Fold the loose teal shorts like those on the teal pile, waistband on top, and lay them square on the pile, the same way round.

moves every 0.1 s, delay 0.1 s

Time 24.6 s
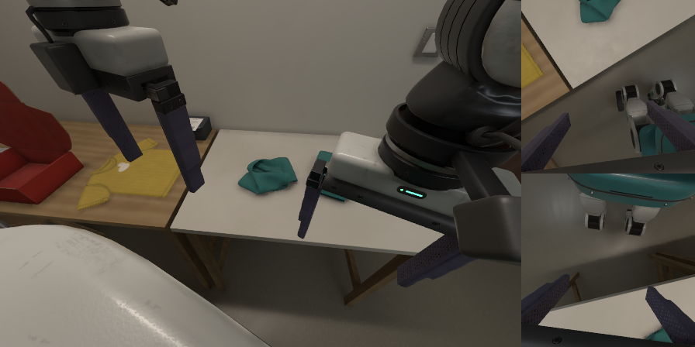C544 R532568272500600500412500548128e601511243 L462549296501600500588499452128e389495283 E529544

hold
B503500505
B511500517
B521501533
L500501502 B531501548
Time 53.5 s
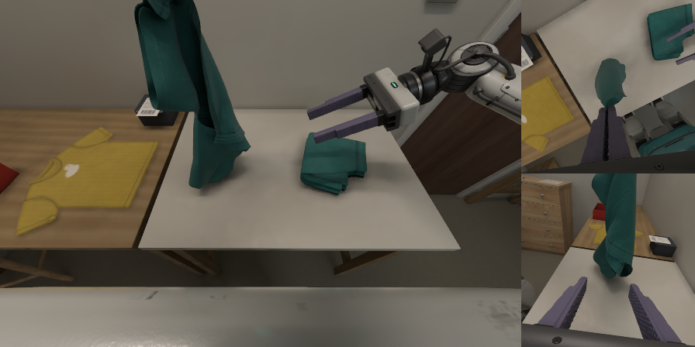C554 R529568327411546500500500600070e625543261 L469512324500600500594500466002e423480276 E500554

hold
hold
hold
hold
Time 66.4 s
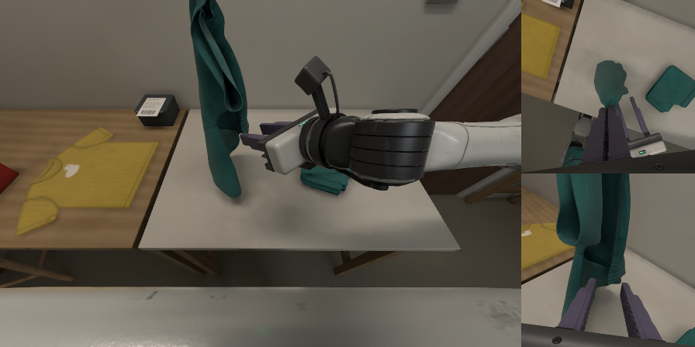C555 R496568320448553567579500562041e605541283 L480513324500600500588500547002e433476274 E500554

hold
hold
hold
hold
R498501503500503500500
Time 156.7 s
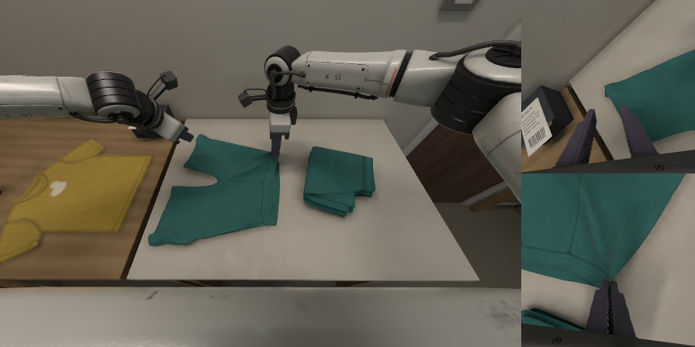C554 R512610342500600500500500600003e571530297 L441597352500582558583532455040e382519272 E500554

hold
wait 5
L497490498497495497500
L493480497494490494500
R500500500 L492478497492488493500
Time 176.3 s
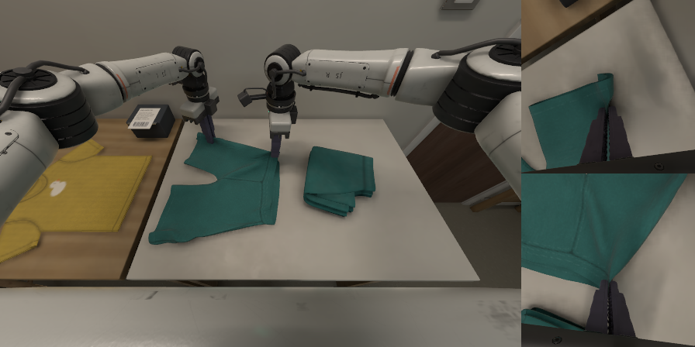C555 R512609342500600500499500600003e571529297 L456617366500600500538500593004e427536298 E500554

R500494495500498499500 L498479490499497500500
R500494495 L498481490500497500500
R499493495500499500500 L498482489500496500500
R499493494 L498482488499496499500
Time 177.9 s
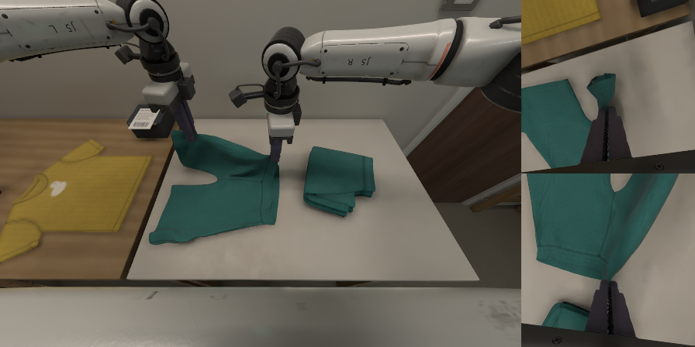C554 R510598327500600505496495600003e579520295 L452589338500600500514500599003e398515285 E500554

R499500488502500500500 L498501478500495500500
R499500488 L498500478499495500500
R498500487501500500500 L498500477499496500500
R498500486502500500500 L498501477500496500500
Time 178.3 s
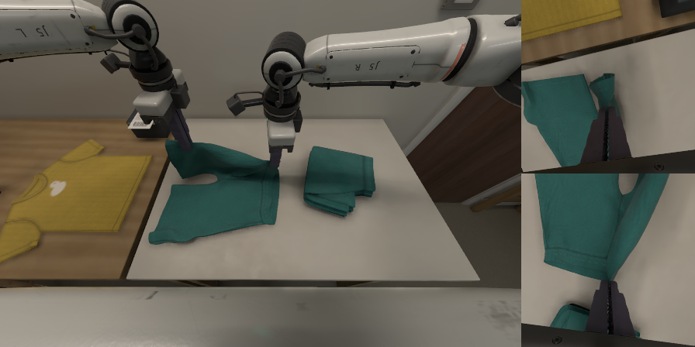C554 R510598322500600508497492600003e580519294 L451589328500600500507500600003e393513280 E500554

R499500486502500500500 L498501477500496500500
R499500487 L498501477499496500500
R499500487501500500500 L498501477499496500500
R499500486502500500500 L498502477500496500500
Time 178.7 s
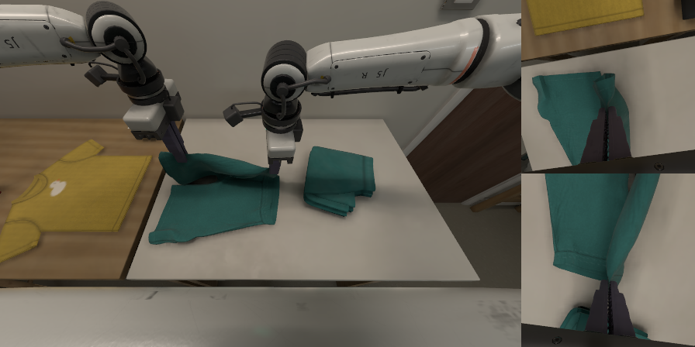C554 R509598317500600510497490599003e581518294 L450590320500600500502500600003e389513277 E500554

R499500486502500500500 L498502478500496500500
R499500487502500500500 L498502479499496500500
R499502488 L498504479499496500500e492498491
R499504487501500500500 L498507479500496500500
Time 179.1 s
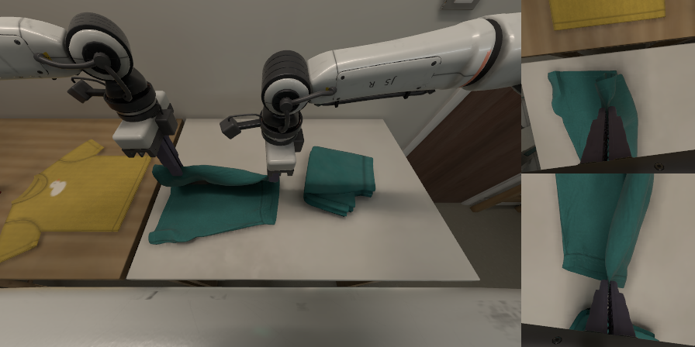C554 R509598311500599513497487599003e582517294 L449591310500600500497500600003e385513273 E500554

R499505487502500500500 L498509479500497500500
R499506488503500500500 L498511479499497500500
R499508488e497499501 L498512480499497500500
R499509488502500500500e496499501 L499513481500497500500
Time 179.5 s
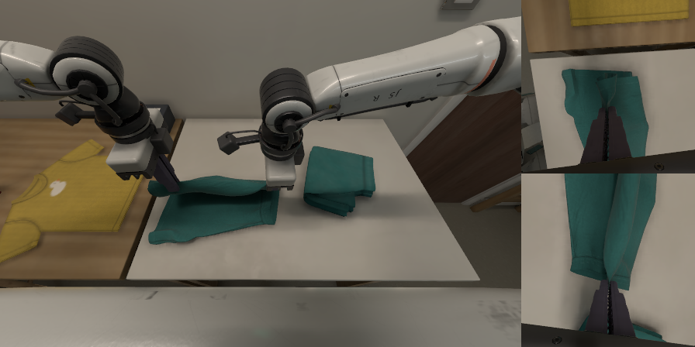C554 R508600305500599516497484599003e581517294 L448594301500600500492500600003e381514269 E500554

R498509488e496500501 L499514482500497499500
R499510488502500500500e495504502 L498515482500497499500
R499510489502500500500e495504502 L498515483499497500500
R499510489502500500500 L498515483
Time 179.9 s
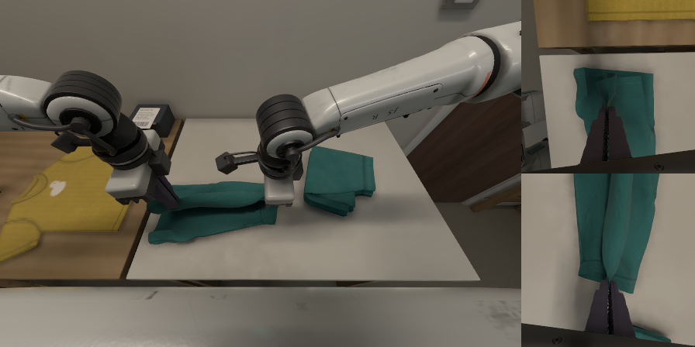C555 R508605300501598519497481598003e579518295 L448602292500600500487500599003e378518266 E500554

R499511490503500500500 L498515484500498500500
R498512490503499500500 L498516485500498500500
R498514490503500500500 L499518486500498500500
R499514491502500500500 L499517488500498500500
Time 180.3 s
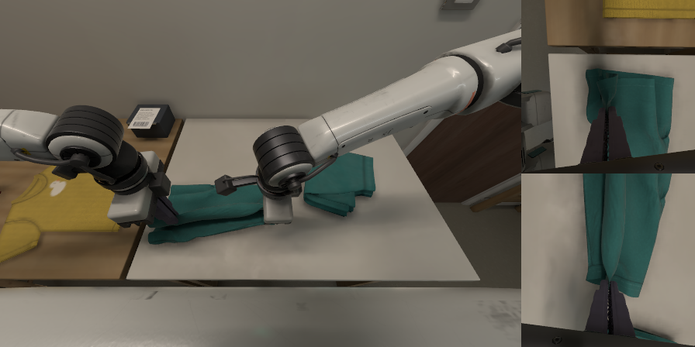C554 R507609296500597522496478597003e576519295 L447607286500600499484501599003e377520266 E500554

R500508494 L499510493
R500502498 L499504497
hold
hold
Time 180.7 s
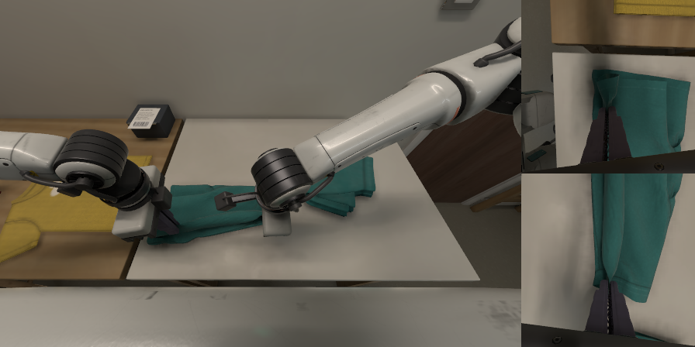C554 R507612293500597524496476597003e574521296 L446612282500600500483500599003e376523265 E500554

R500500500501500500500 L500499500
R500499501 L500498501
R501495505500500500500 L501493506
R501490509499501500500 L501488511500501500500e503490502
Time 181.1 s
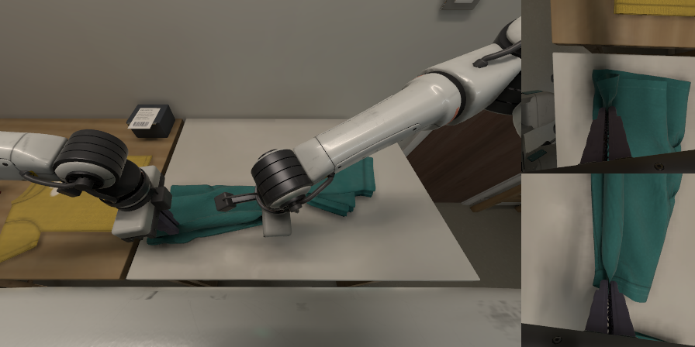C554 R507612293500597525496475597003e574521296 L446612282500600499483501599003e376523265 E500554

R501488511 L501485513
R501488511499500500500 L501485514500501500500
R501489511498500500500 L501486514501501501500
R501490511 L501487515501501501500
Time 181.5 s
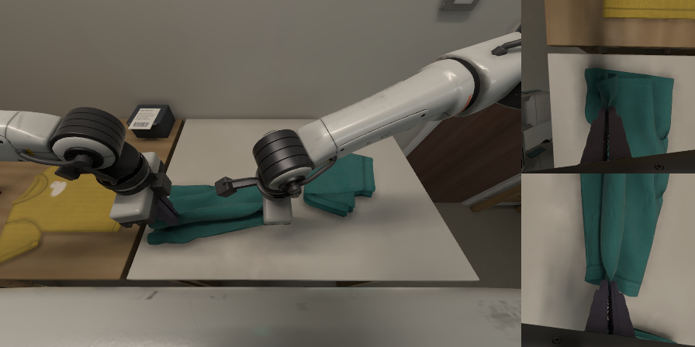C554 R507608297500597523497477597003e577519295 L447606287500600499484501599003e377519266 E500554

R501491512 L501488517500502500500
R501492513499500500500 L502488518
R502493515 L502488520500501500500
R502493516 L502487522501501500500
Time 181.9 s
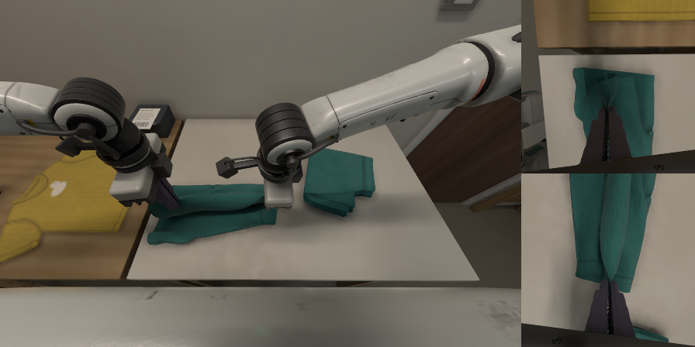C554 R508604303500598521497479598003e579517294 L448601295500600500487500599003e379517268 E500554

R501493517500500501500 L502488522501501500500
R501493516499500501500 L501489522500501500500
R501494515499500500500 L501490521500502500500
R501496514 L501491518
